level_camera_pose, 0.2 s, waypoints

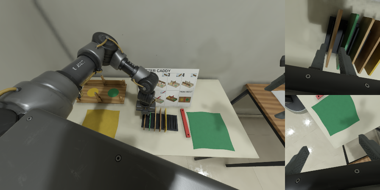R 464 313 196, 0 100 0, 35 0 94, 110. L 18 644 305, -1 100 0, 100 1 -10, 28. Head 20 55. Camera 753, 0 82 58, 100 0 0
R616578299500600500535500594110 L505661326499600500600501490028 E500500

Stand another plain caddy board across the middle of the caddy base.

L505662326500600500599500490028
